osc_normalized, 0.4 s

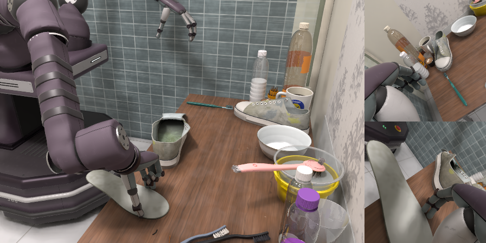R 623 -434 17, 22 7 -97, -18 98 3, 82, tips 16 -7 139, 23 93 140, 7 88 141, -9 32 69, -22 32 61. L 488 202 261, 0 0 -100, -100 0 0, 114, tips 15 24 137, 21 -109 141, 4 -109 141, -13 -110 136, -28 -111 118. Camera 879 -966 521, -26 85 -46, 96 29 0

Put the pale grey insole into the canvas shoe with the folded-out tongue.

[-0.011, 0.007, 0.157, 0.004, 0.011, -0.049, -0.69, -0.002, -0.053, 0.000, -0.002, 0.044, 0.001, 0.000, 0.068, 0.000, 0.000, -0.002, 0.007, 0.000, 0.000, 0.006, 0.000, 0.000, 0.000, 0.000, 0.000, 0.000, -1.00, 0.000, 0.000, 0.000, 0.000, 0.000, 0.000, 0.000, 0.000, 0.000, 0.000, 0.000, 0.000, 0.000, 0.000, 0.000]
